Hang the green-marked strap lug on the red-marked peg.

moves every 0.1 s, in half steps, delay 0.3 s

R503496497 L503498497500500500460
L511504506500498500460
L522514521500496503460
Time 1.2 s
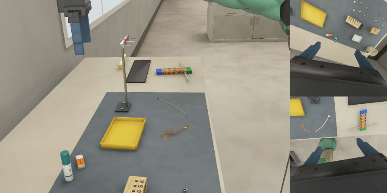C524 R536530600500600500496500600110e646499659 L462544435500600500504500400110e566510365

L534528537498494504460
L546538550498490504460
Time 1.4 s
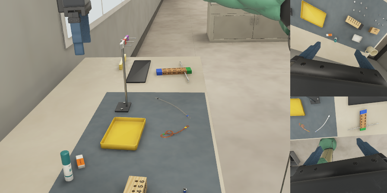C524 R536530600500600500496500600110e646499659 L462544436500600500505500400097e566510365

L554548562497488506460
L557554564497488506500e494500508
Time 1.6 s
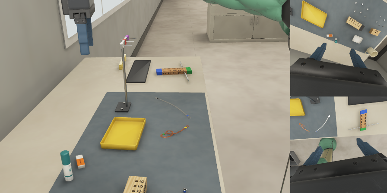C524 R536530600500600500496500600110e646499659 L465547440499600499507499400057e567510364

L560560567497488506500e492500512
L561564569498486507500e488502517
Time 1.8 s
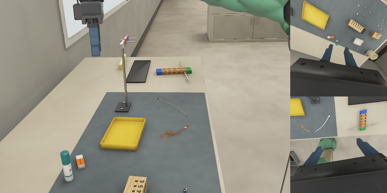C524 R536530600500600500496500600110e646499659 L471552446497600498511498401017e567510363

R503498497 L558564566498486507500e486504521
L557564564500488506500e482504525
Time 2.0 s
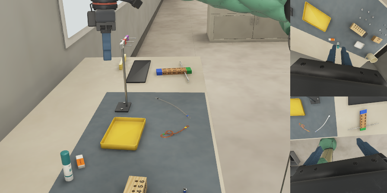C524 R536530600500600500496500600110e646499659 L477559454495600496516497401017e568509363

L557568562500488506500e478508529
L554570559498486507500e476508533
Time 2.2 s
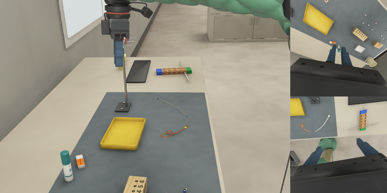C524 R536530600500600500496500600110e646499659 L483566461492600495521497402017e567508365

L552572559498486507500e473508539
L552576559500488506500e470510544
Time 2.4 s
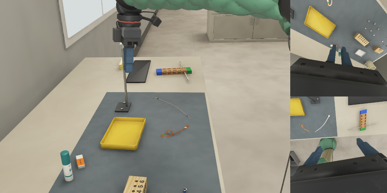C524 R536530600500600500496500600110e646499659 L489574468490599494526497403017e566508367

L550580554500488506500e469512546
L548582551498488507500e467516550
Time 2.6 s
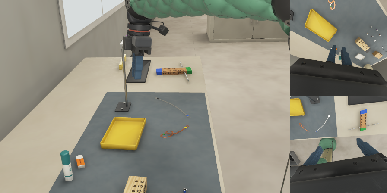C524 R536530600500600500496500600110e646499659 L494582474488599492531497405017e564508370

L543584547498486507500e466520551
L541590544500486506500e464524555
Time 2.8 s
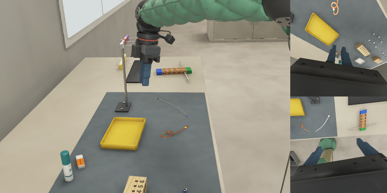C524 R536530600500600500496500600110e646499659 L499591480486599491535497406017e562508374

L534590540501488507500e463526554
L533598535500488508500e460532556
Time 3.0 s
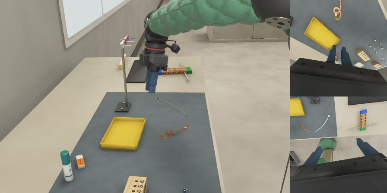C524 R536530600500600500496500600110e646499659 L504600486484598490540497408017e559509379

L526594528500488508500e461538552
L520588519500490506500e466540548
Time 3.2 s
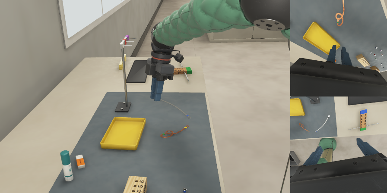C524 R536530600500600500496500600110e646499659 L508610490482598489544498410017e556511384

L512572510501492504500
L508556503
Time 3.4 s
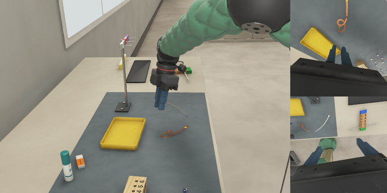C524 R536530600500600500496500600110e646499659 L510621494480597487548499413017e553514389

L506542500
L503526500
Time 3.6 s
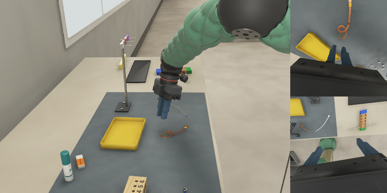C524 R536530600500600500496500600110e646499659 L511629495479597487551500414017e550517393

L503512500
L503506500
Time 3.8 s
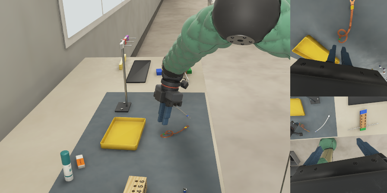C524 R536530600500600500496500600110e646499659 L512635495478597487552500414017e548520394

hold
hold
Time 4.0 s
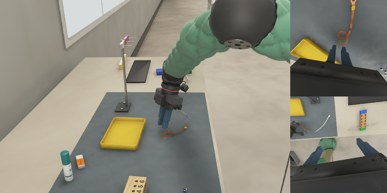C524 R536530600500600500496500600110e646499659 L512636496478597487552500414017e548521394

hold
hold
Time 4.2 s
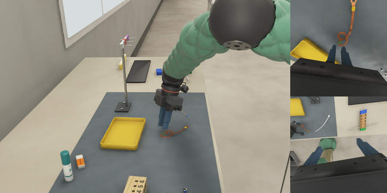C524 R536530600500600500496500600110e646499659 L512637496478597487551500414017e548522395

L503496497
L504494496
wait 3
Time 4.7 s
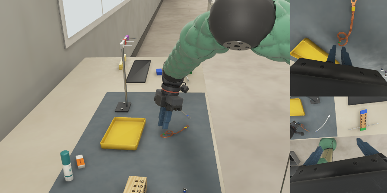C524 R536530600500600500496500600110e646499659 L512637496478597487551500414017e548521394

L502506496499500501500
L502516496
L500524497
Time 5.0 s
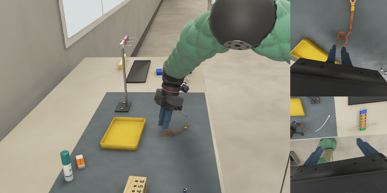C524 R536530600500600500496500600110e646499659 L512636495478597487551500414017e548521394

L500526497e488518517
L500520497e490516515
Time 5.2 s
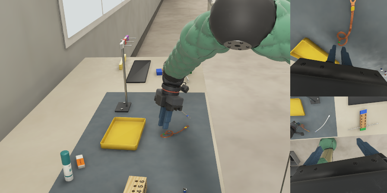C524 R536530600500600500496500600110e646499659 L512638495478597486551500414017e547522395

L503512497
L510504502501502501500
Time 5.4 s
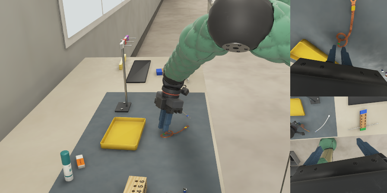C524 R536530600500600500496500600110e646499659 L512641495478597486551500414017e547524396

L514500506
L519498509
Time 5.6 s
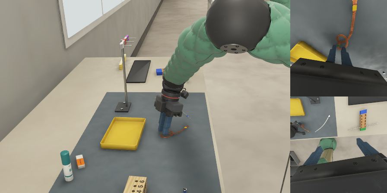C524 R536530600500600500496500600110e646499659 L512643495478597486552500414017e546524396

L524498511
L524498511
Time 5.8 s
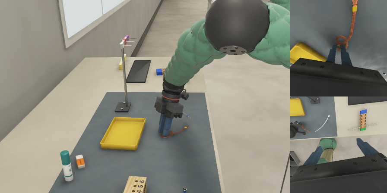C524 R536530600500600500496500600110e646499659 L513643496477596487551500414017e546524396

L521498511
L517498506
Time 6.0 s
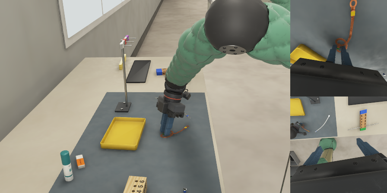C524 R536530600500600500496500600110e646499659 L515643497477596487551500414017e546524397

hold
L499496496
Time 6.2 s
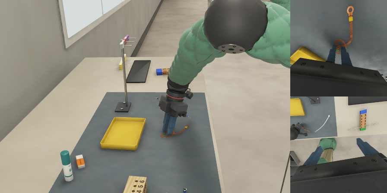C524 R536530600500600500496500600110e646499659 L517644498477596487551500414017e546524399

L488496490
L477496484
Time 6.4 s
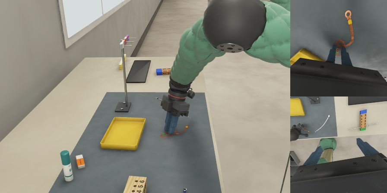C524 R536530600500600500496500600110e646499659 L518644499477596487551500414017e546524399

L472498482
L477500484
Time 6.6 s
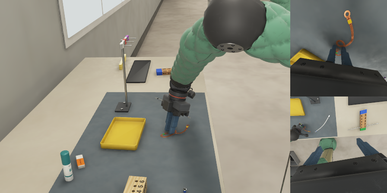C524 R536530600500600500496500600110e646499659 L518643498477596487551500414017e546524398

L488502490
L497500494
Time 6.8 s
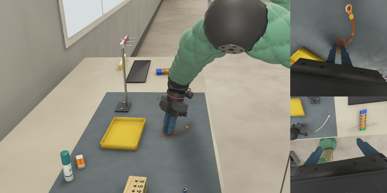C524 R536530600500600500496500600110e646499659 L515643497477596487551500414017e546525396

hold
hold
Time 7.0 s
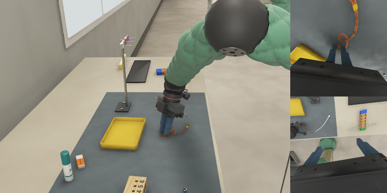C524 R536530600500600500496500600110e646499659 L512644495477597487551500414017e546525395

hold
L501500499
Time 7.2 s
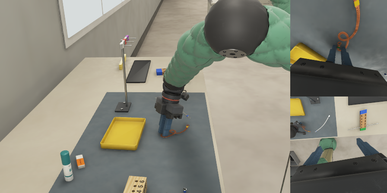C524 R536530600500600500496500600110e646499659 L512644495477597487551500414017e546525395

L501502499
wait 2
L501502499500500500483
